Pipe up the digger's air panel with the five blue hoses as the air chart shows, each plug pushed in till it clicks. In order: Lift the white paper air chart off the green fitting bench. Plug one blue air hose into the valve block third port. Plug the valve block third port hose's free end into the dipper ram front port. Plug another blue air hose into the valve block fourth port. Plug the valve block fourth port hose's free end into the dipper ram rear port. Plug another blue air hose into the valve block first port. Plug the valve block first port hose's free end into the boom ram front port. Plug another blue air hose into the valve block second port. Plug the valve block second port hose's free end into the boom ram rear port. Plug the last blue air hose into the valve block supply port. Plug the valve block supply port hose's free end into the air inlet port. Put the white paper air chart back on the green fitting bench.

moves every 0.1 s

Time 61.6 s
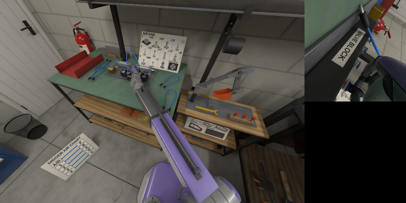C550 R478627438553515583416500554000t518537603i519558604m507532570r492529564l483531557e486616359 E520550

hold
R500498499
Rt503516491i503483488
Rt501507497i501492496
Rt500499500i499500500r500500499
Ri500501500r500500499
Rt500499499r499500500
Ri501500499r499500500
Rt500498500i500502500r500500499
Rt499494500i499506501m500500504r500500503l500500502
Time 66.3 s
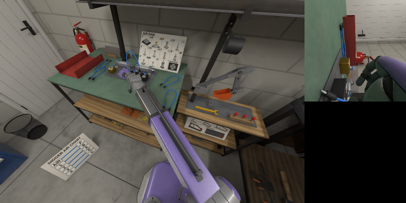C551 R450626422502560580408469526009t517528604i518568605m507536586r491531578l482532570e488604354 E520550

hold
hold
R500502502497498500500
R500505505493495500500
R500510510488490500500
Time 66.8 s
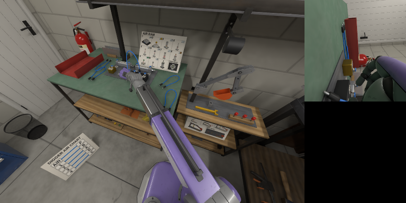C551 R449628423498566575407471523009t517528604i518568605m507536586r491531578l482532570e488604357 E520550

R499514514483486500500
R498516516480483500500
R498516517480483500500
R499514515484487500500
R499511513489491500500
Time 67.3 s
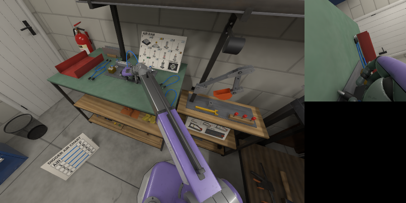C550 R448639425482585549403477506009t517528604i518568605m507536586r491531578l482532570e494604377 E520550

R499509511494495500500
R499506508
R500503505
R500502503
hold
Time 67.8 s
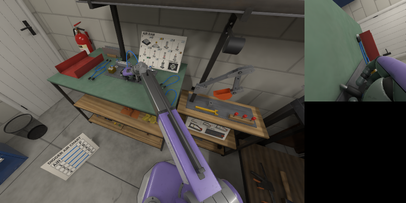C550 R448643429481587545403477504009t517528604i518568605m507536586r491531578l482532570e494606385 E520550

hold
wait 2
Rt500503500i500497499
R501499499t500505500i500495499
hold
Ri500496500
